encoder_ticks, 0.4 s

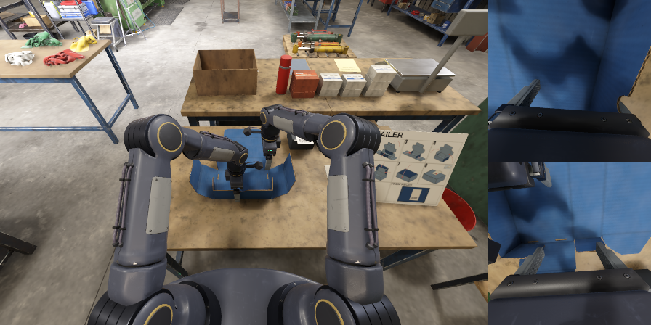R joints -9 60 6 62 -26 65 -66, 606 -98 100, -1 1 -100, 100 1 -1, 97. L joints -15 62 5 84 -34 46 -45, 510 28 15, 0 0 -100, -100 -1 0, 109. Torso joints 528. Base. Head 0 50. Camera 47 0 738, 64 0 -77, 0 -100 0
1950,2729,2112,2752,1748,2791,1295,97,1880,2753,2110,3003,1659,2572,1533,109,528,0,0,2048,2047,2617

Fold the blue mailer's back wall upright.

1977,2836,2108,2592,1744,2828,1239,97,1893,2775,2119,2978,1671,2597,1513,109,528,0,0,2048,2047,2617
